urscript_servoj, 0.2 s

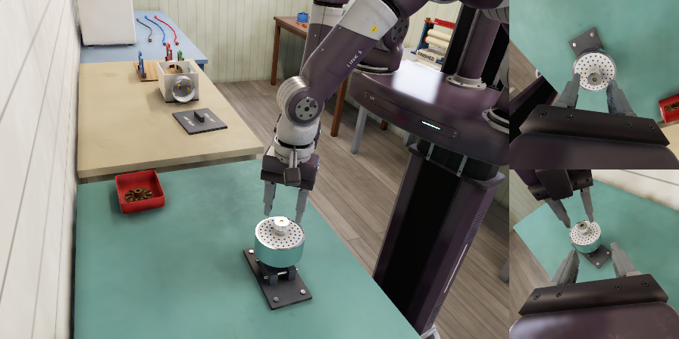R joints -2 -3 86 92 142 52 3, 414 -67 195, 64 51 -57, 63 -78 1, 60. L joints -20 41 27 77 0 34 -118, 487 31 175, 2 -1 -100, 67 -74 2, 50. Torso joints 826. Base. Camera 863 479 620, -48 -71 -52, -85 53 6
servoj([-0.0406, -0.0501, 1.5090, 1.6047, 2.4754, 0.9024, 0.0438]) # right
rq_move(93) # right
servoj([-0.3543, 0.7073, 0.4666, 1.3460, -0.0021, 0.6004, -2.0525]) # left
rq_move(120) # left
set_torso([0.826])
set_base([0.000, 0.000, 0.0000])

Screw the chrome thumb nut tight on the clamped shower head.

servoj([-0.0417, -0.0502, 1.5088, 1.6046, 2.4767, 0.9014, 0.0439]) # right
servoj([-0.3253, 0.5930, 0.5085, 1.4399, 0.0060, 0.4839, -2.0621]) # left
rq_move(109) # left
